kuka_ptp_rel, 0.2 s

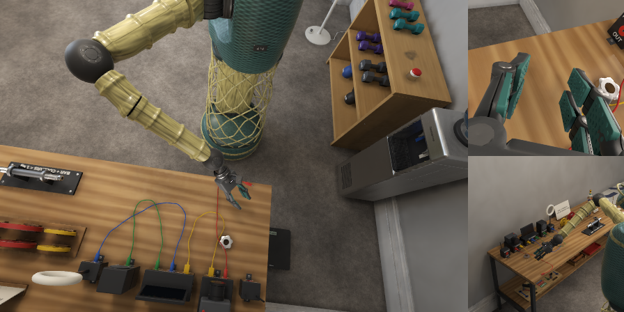R joints 101 44 48 110 18 20 82, 798 -105 121, 58 50 -64, 65 -76 1, 48. Torso joints 741. Base. Camera 963 -250 1055, -36 13 -92, 8 99 11

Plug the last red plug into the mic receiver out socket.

PTP_REL {A1 -4.10, A2 3.72, A3 3.48, A4 2.22, A5 -6.55, A6 -4.54, A7 -2.23}
